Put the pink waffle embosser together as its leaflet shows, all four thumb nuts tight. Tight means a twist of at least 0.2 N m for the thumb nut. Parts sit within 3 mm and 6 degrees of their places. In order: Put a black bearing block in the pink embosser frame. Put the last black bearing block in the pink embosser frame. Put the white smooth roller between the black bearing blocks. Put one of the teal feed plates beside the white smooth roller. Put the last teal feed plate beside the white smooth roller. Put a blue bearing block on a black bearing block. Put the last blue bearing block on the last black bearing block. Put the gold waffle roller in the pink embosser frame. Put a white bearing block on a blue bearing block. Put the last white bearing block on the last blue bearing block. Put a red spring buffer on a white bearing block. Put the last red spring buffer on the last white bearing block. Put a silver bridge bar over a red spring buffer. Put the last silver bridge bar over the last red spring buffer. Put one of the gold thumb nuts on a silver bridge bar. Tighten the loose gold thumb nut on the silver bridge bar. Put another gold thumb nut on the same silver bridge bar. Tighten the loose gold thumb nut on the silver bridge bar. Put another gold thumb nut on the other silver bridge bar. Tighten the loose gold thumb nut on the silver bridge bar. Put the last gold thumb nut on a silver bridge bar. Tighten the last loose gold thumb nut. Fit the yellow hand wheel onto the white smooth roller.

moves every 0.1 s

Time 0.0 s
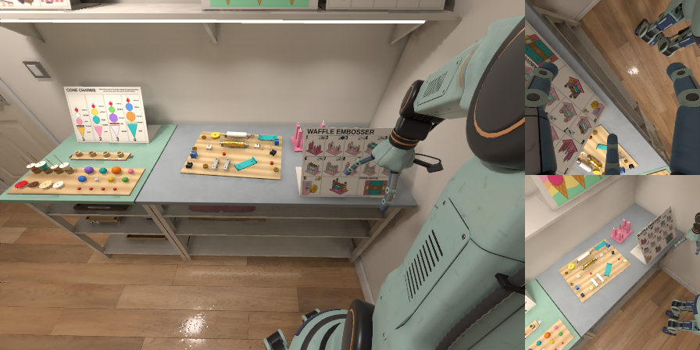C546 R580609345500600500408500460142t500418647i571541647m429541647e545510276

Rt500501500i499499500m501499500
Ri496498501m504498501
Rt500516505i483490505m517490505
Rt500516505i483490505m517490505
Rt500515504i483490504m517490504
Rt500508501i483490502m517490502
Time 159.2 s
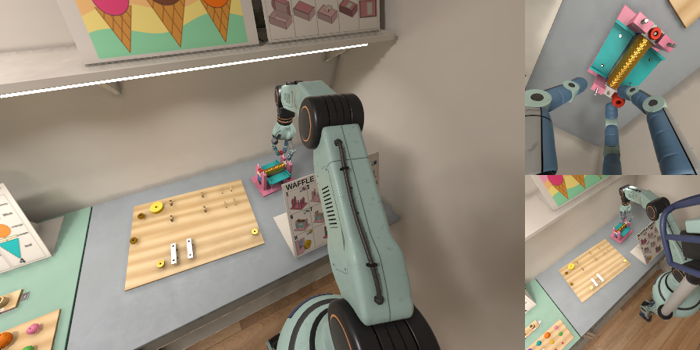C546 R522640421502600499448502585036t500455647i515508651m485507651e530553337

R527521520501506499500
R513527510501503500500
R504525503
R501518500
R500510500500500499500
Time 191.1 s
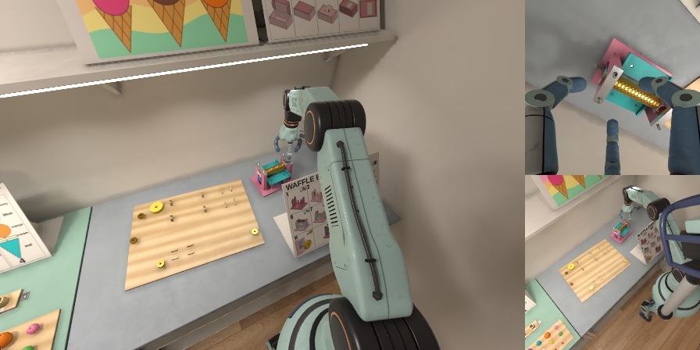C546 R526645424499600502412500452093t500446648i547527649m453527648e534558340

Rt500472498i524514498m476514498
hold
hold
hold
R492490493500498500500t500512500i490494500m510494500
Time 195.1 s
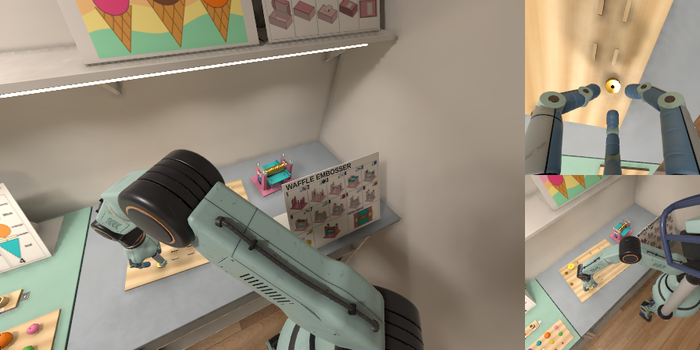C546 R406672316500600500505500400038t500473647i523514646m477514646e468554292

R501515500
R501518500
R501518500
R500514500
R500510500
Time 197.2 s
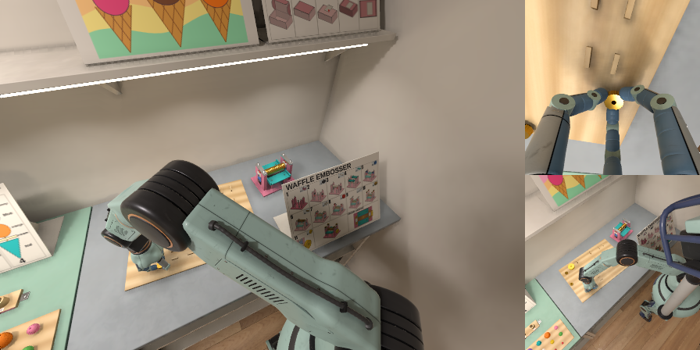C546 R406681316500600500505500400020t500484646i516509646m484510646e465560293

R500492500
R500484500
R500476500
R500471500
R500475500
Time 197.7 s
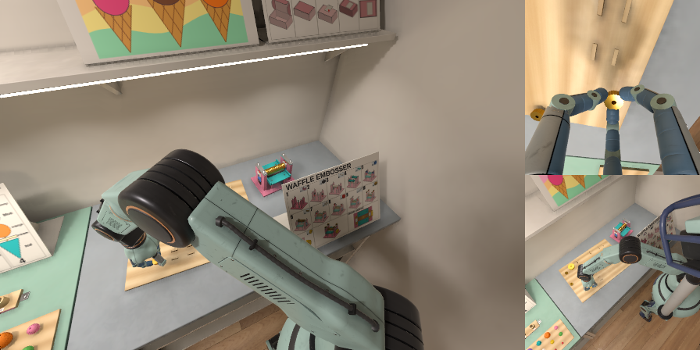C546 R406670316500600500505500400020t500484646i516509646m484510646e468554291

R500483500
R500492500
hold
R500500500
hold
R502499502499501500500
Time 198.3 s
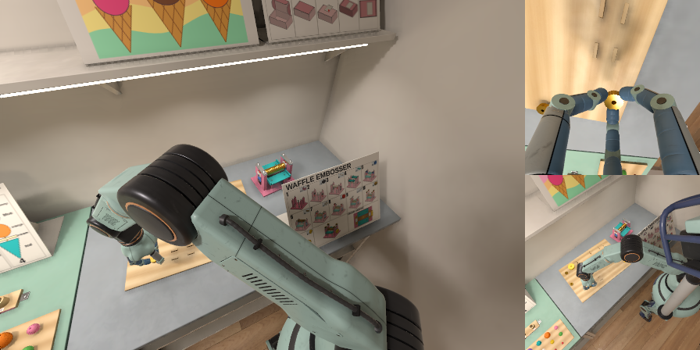C546 R406667316500600500505500400020t500484646i516509646m484510646e469551291

R510496511i482491491
R521491522500501500500
R532486533500502500500
R539484540500502500500
R542483544500502499500
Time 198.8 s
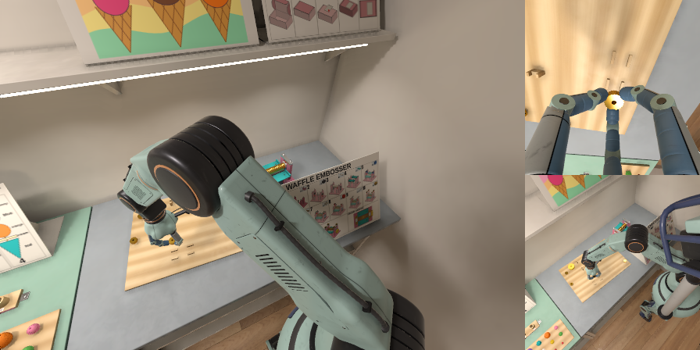C546 R422661331499600499502499400020t500484646i516510646m484510646e478545297

R542482544500502499500
R542482543500502499500
R544482544501502499500
R543483543501502500500
R542482544500502500500
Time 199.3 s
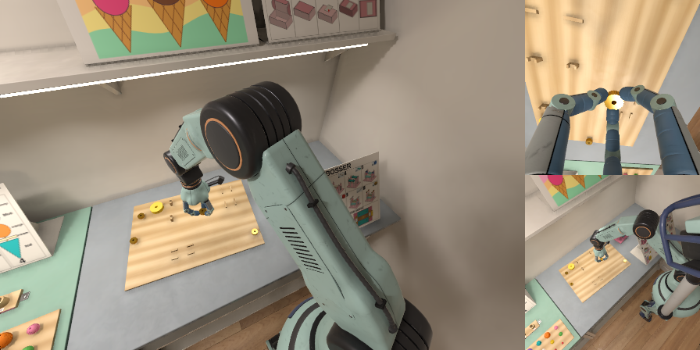C546 R445651355499600500498500400020t500484646i516510646m484510646e493537306

R542482545500502499500
R543483544500503499500
R543484543
R543485544501502499500
R543487544501502499500
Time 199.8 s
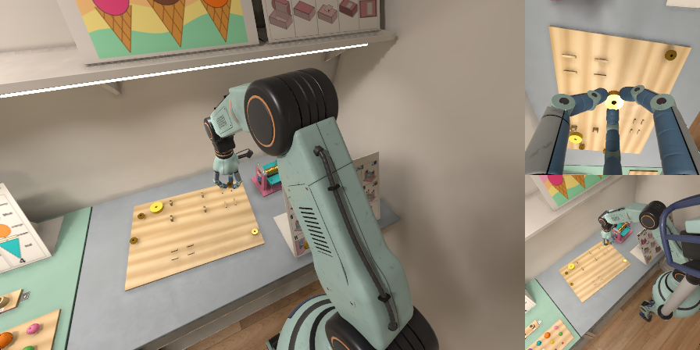C546 R466643376500600500494499400020t500484646i516510646m484510646e506536315

R543489544500502500500
R543492544500503500500
R544495545
R544497545501502499500
R544499545501502499500
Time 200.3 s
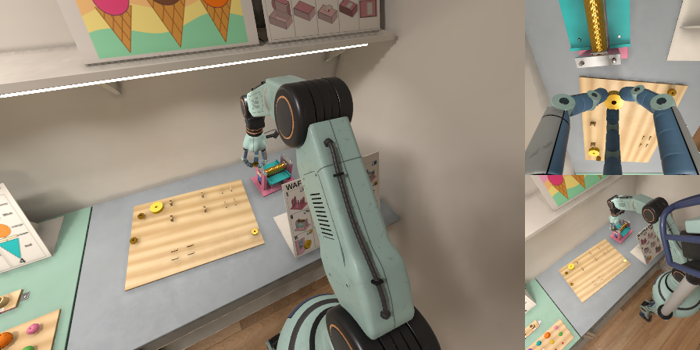C546 R491639401500600499490499400020t500484646i516510646m484510646e517542326

R544500545501502500500
R544500545501503500500
R544500545
R544502544500502499500
R538509539500502499500
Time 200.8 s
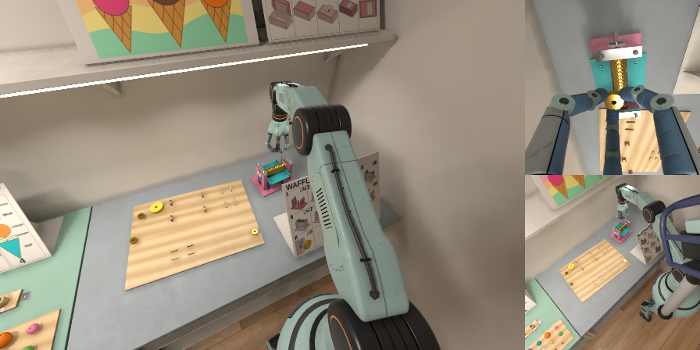C546 R517639427500600499486499401020t500484646i516510646m484510646e528561341

R530516531501502500500
R517519517
R506517506
R500510501
Rt500512494i482490489
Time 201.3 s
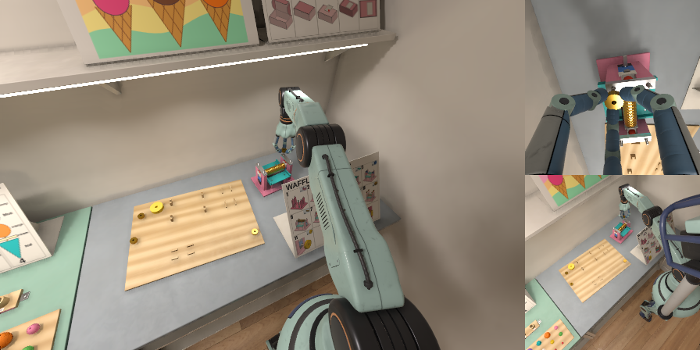C546 R523647433500600500485500401020t500484646i516510646m484510646e532576348

hold
hold
R501504501
R501507501
R501508501
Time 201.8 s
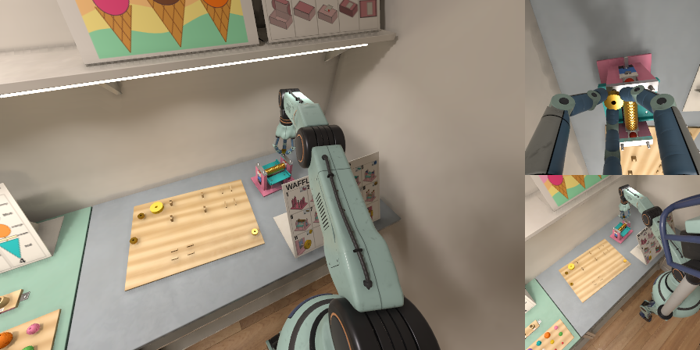C546 R524649434500600500484500401020t500484646i516510646m483509646e532577348

R500507500i483491490m519491489
R500504500
R500501500
hold
hold
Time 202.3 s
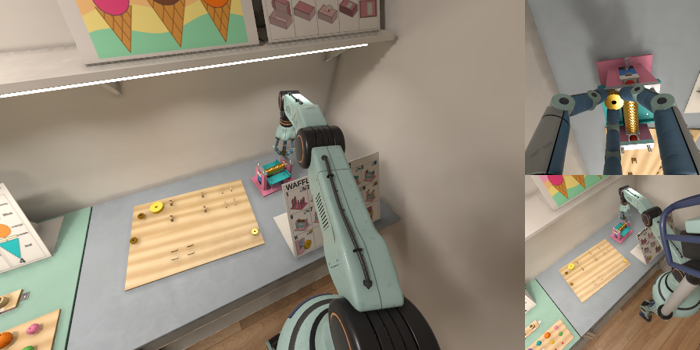C546 R524650434500600500484500401020t500484646i516509646m484510646e532578348

R500502500
R500504500
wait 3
Rt500506498i490495496m509495496
R500500500t500499500i499500500m501500500
R500499500t500498500i502501500m498501500
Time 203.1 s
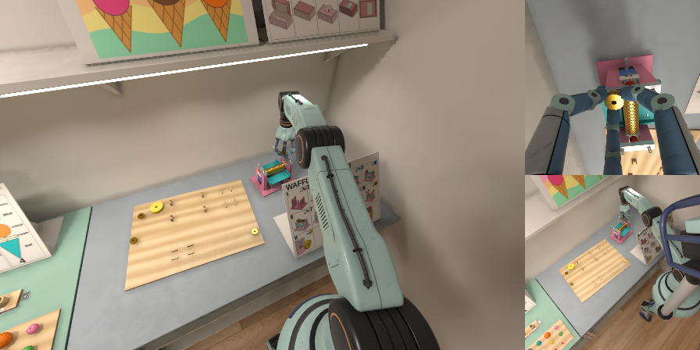C546 R524651434500600500484500401021t500484646i517510646m484511646e532578348

Rt500496500i503502500m497502500
R500499499t500492500i506503500m494503500
R500499498t500492500i506503500m494503500
R500500498i503502500m497501500
R500502500t500498500
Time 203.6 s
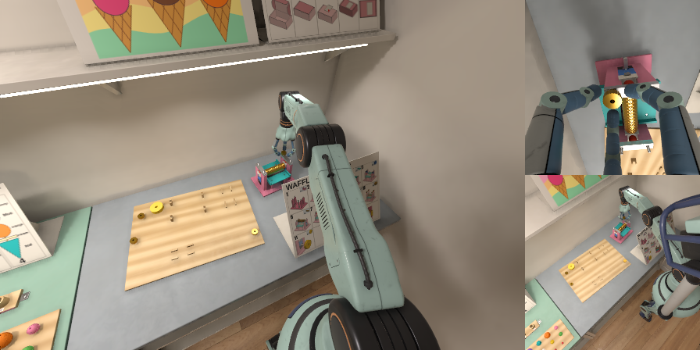C546 R524651433500600500484500401036t500475646i523513646m478514646e532576348

Ri499500500
hold
hold
Rt500505500i496498500m504497500
hold
Rt500505500i496498500
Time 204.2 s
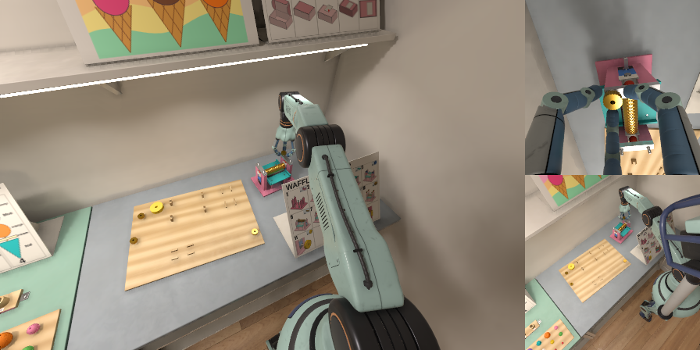C546 R524651433500600500484500401032t500476647i521512646m479512646e532577348

Rt500504500i496497500m504498500
Rt500502499i498498499m503499499
Rt500508497i489494495m511494495
R500500500500502500500t500502499i497498499m503498499
R500499499500508500500t500506498i493496497m507496497
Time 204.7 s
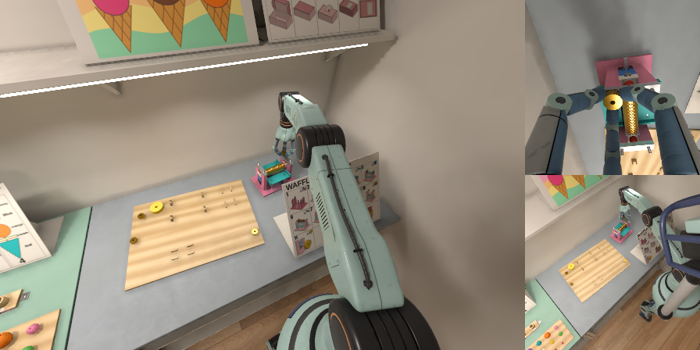C546 R524651433500600500484500401022t500482646i517509646m483510646e532577348

R499499499500517500500t500509496i488494494m512493494
R499500499500533500500t500510496i487494494
R500499499500547500500i488495494
R500499500500553500500t500509496i488495495m510494495
R500499500500554500500t500510495i487495494m512493494
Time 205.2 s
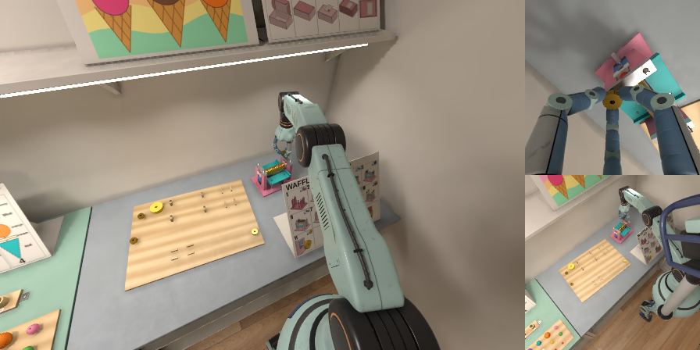C546 R524651433500600500426500433021t500482646i517508646m484509646e532576347

R500499499500554500500t500511495i486494493
R500499499500555500500m513492493
R499499500500554500500m513492493
R499499500500554500500
R500499499500555500500
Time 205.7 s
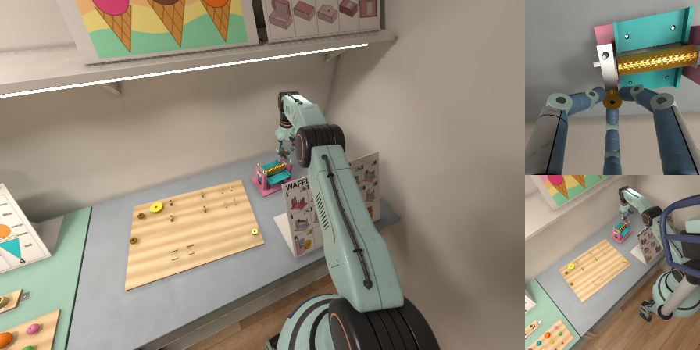C546 R524651433500600500404500528020t500482646i516508646m484509646e532577348

R500499499500555500500t500510496i487495494m512493494
R500499500501554500500
R500499500501553500500
R500499500500554501500
R500500500500555501500t500509496i489495495m511493494
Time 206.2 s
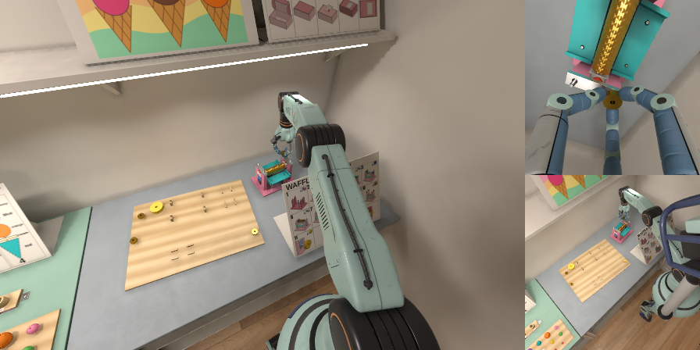C546 R524651433500600500474500597021t500482646i516509646m484509646e532576348

R500500500500554500500t500508496
R499499500500554500500
R500499500500554500500i490495495m510494495
R500499500500555500500
R500500500501555500500i489495495
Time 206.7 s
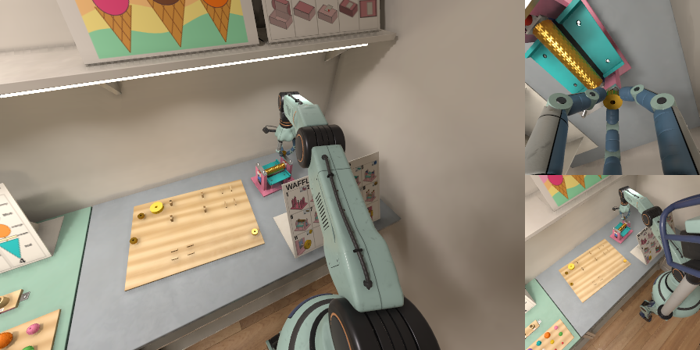C546 R524651433500600500561500579021t500482646i516509646m484509646e532577348

R500500500501554500500
R500499500500554500500m511493494
R500499500500553500500
R500499499500554500500
R500499499500554500500
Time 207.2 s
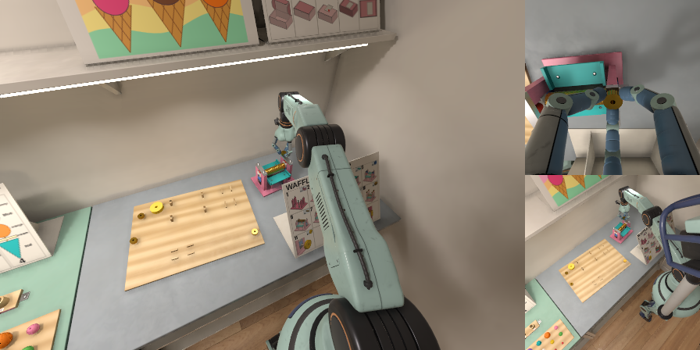C546 R524651433500600500598500479021t500482646i517509646m484510646e532576347

R500500500500554500500
R500499500500554500500i487495494
R500499499500554500500
R500500499500551500500
R500499499500531500500
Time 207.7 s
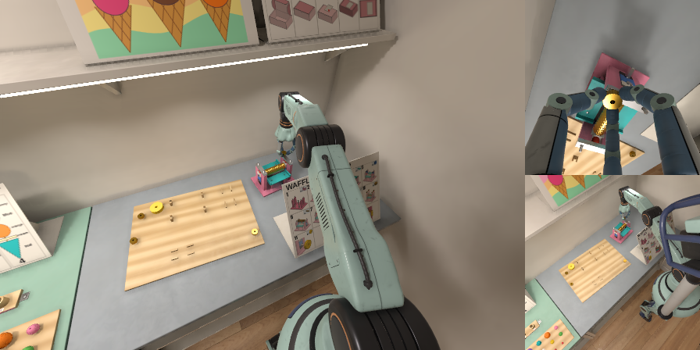C546 R524652433500600500536500407021t500482646i516509646m484509646e532577348

R500499499500512500500
Rt500509496m511493494
hold
Rt500507497i490497496m508494496
Rt500502499i497499499m503498499
R499498500500498500500t500499500i501501500m499501500
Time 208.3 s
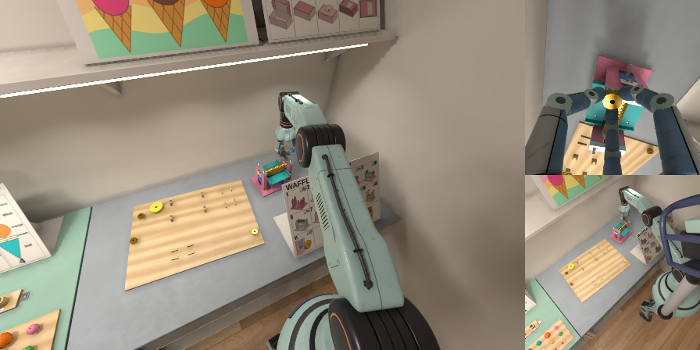C546 R524651433500600500526500403022t500481646i517509646m483509646e532577348

R499498500500492500500t500497500i503502500m497502500
R499498499500482500500t500496500i503502500m497502500
R500499499500466500500m497502500
R500500500500453500500
R500500500500447500500t500499500i501501500
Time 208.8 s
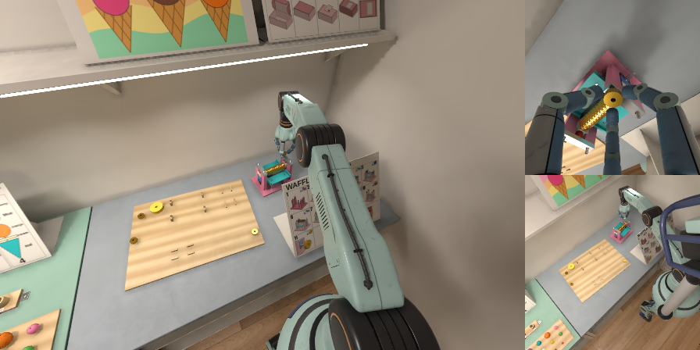C546 R523651433500600500567500426030t500477646i520511646m480511646e532576348

R500500500500445500500t500499500i501501500m499501500
R500500500500446500500m499501500
R500501500500445500500t500499500i501501500
R501500500500445500500
R501500500500445500500
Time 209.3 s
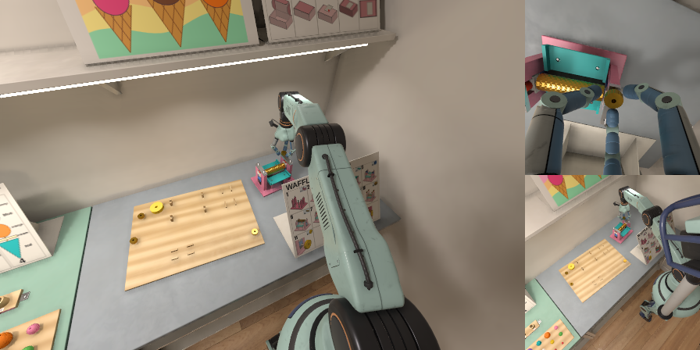C546 R523651433500600500595500531033t500476646i521512646m479512646e532576347

R500500500500445500500
R500500501500445500500
R500500501500445500500
R500500500500446500500
R500500500500445500500
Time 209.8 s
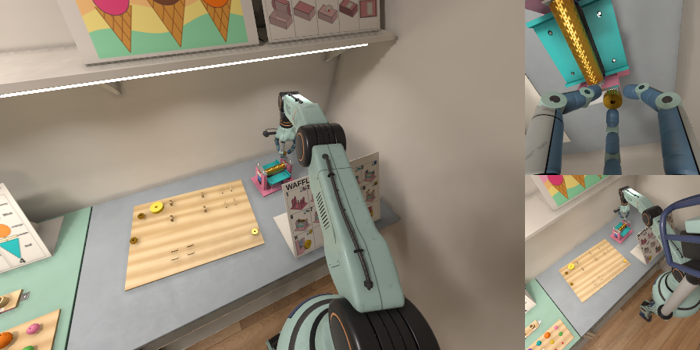C546 R523651433500600500532500595033t500475646i521512646m479512646e532576347

R500500500500445500500
R500500500499445499500
R500500500500445499500
R500501500500445500500
R500500499499445500500
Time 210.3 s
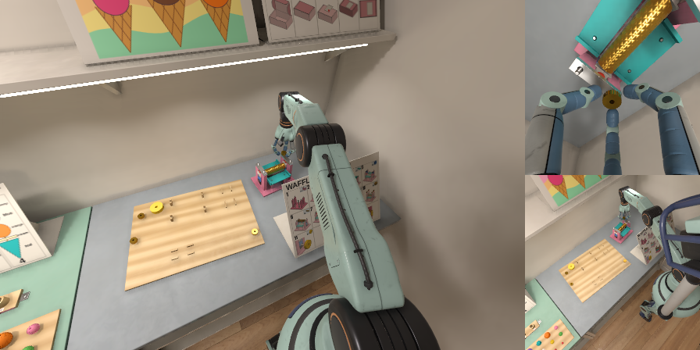C546 R524651433500600500427500568033t500475646i521512646m479512646e532576347

R500500500499446500500
R500500500500445500500
R500500500500445500500
R500500500500446500500
R500501500500445500500
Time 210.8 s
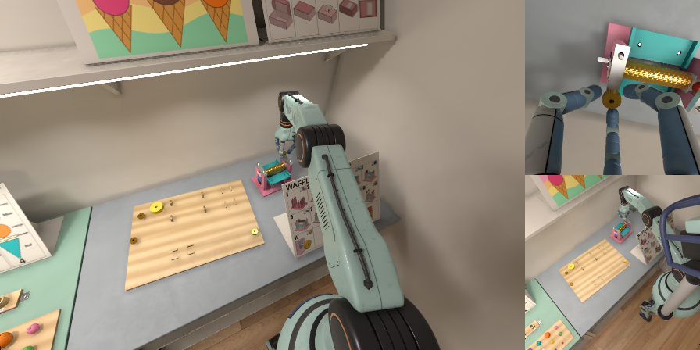C546 R523651433500600500404500473033t500475646i521512646m479512646e532576348

R500500500500444500500
R500500500500445500500
R500500500500445500500
R500500500500445500500
R500500500500449500500
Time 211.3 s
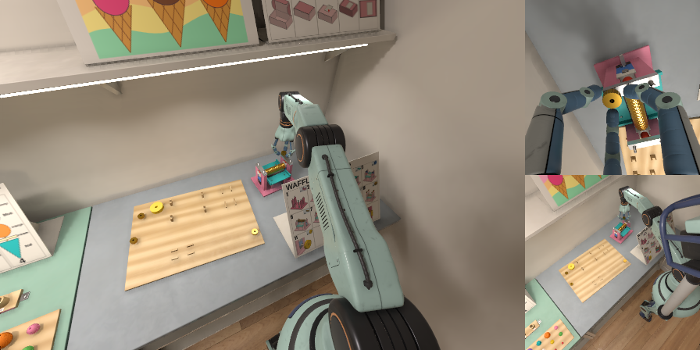C546 R523651433500600500474500403033t500475646i521512646m479512646e532577348

R500500500500468500500
hold
R500500500500498500500
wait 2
Rt500504500i496498500m503498500
hold
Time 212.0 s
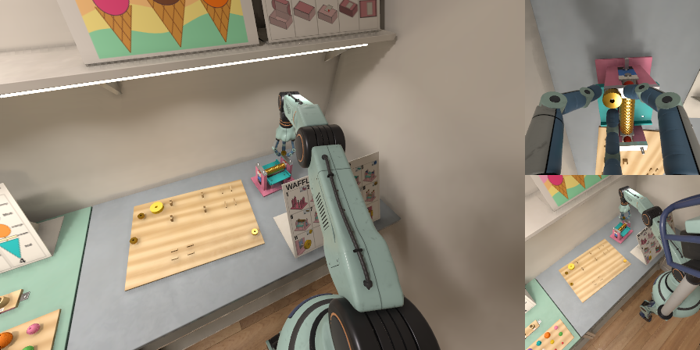C546 R523651433500600500493500400032t500476646i521512646m479512646e532577348

Ri496498500m503498500
Rt500504500i497498500m504498500
Rt500505498i493496497m506496497
Rt500512495i485491492m514492493
R500500500500504500500t500512494i484491491m514492492
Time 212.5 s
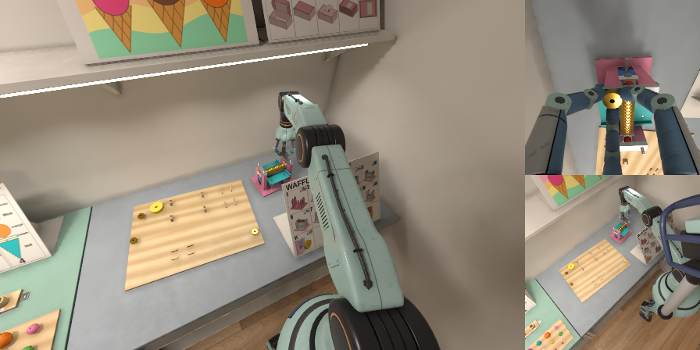C546 R523651433500600500493500400021t500481646i516509646m484509645e532577348

R500500500501522500500t500510496i486492493m512493494
R499500500501541500500t500509496i487493493m511493494
R499500500500551500500
R500500500500552500500t500511495i485492492m513492493
R500500500500553500500t500513494i483491491m514491492
